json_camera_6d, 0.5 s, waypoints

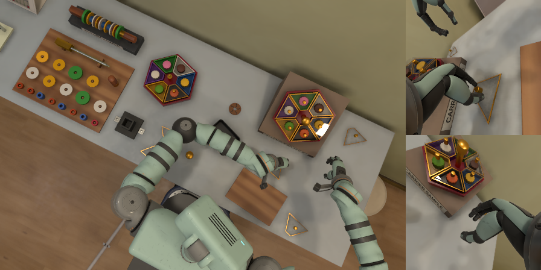R 464 126 1158, -3 16 99, 37 -92 15, 37, tips 13 15 104, 20 63 105, 5 64 105. L 293 121 1249, -3 16 99, -98 21 -6, 11, tips 13 -23 104, 13 -56 106, 5 -36 62. Base. Camera 1279, 2 -16 -99
{"right": {"position": [0.464, 0.126, 1.158], "rotation": [-0.930, -0.367, 0.034, 0.368, -0.917, 0.154], "gripper": 0.037, "thumb": [0.013, 0.015, 0.104], "index": [0.020, 0.063, 0.105], "middle": [0.005, 0.064, 0.105]}, "left": {"position": [0.293, 0.121, 1.249], "rotation": [0.217, 0.964, -0.152, -0.976, 0.210, -0.062], "gripper": 0.011, "thumb": [0.013, -0.023, 0.104], "index": [0.013, -0.056, 0.106], "middle": [0.005, -0.036, 0.062]}, "base": [0.000, 0.000, 0.000]}

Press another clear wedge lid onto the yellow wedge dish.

{"right": {"position": [0.464, 0.126, 1.158], "rotation": [-0.930, -0.366, 0.038, 0.368, -0.916, 0.159], "gripper": 0.037, "thumb": [0.013, 0.015, 0.104], "index": [0.020, 0.064, 0.105], "middle": [0.005, 0.065, 0.105]}, "left": {"position": [0.292, 0.122, 1.250], "rotation": [0.217, 0.965, -0.145, -0.976, 0.211, -0.051], "gripper": 0.004, "thumb": [0.013, -0.024, 0.104], "index": [0.014, -0.045, 0.106], "middle": [0.005, -0.037, 0.062]}, "base": [0.000, 0.000, 0.000]}
